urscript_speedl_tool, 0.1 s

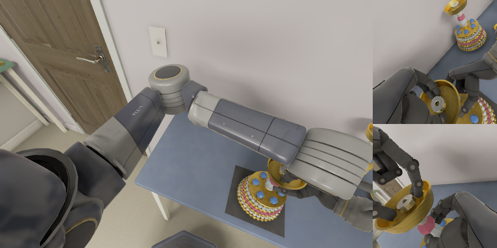R 261 477 183, -91 41 10, 11 0 99, 22, tips 16 28 123, 24 63 125, 7 67 124, -10 43 56, -22 42 51. L 255 393 179, 0 100 0, -60 0 -80, 33, tips 15 -23 125, 23 -71 126, 7 -71 125, -9 -40 66, -22 -39 60. Base. Camera 625, 0 76 65, 100 0 0

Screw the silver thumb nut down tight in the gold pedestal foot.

speedl(in_tool([0.000, 0.000, 0.000, 0.00, 0.00, 0.00]), a=5) # right
rq_move(238) # right
set_thumb([0.000, 0.000, 0.000]) # right
set_index([0.000, 0.000, 0.000]) # right
set_middle([0.000, 0.000, 0.000]) # right
set_ring([0.000, 0.000, 0.000]) # right
set_little([0.000, 0.000, 0.000]) # right
speedl(in_tool([0.002, 0.000, 0.006, 0.00, 0.00, 0.00]), a=5) # left
rq_move(192) # left
set_thumb([0.000, -0.013, 0.000]) # left
set_index([0.000, 0.024, 0.000]) # left
set_middle([0.000, 0.024, 0.000]) # left
set_ring([0.000, 0.000, 0.000]) # left
set_little([0.000, 0.000, 0.000]) # left
set_base([0.000, 0.000, 0.00])
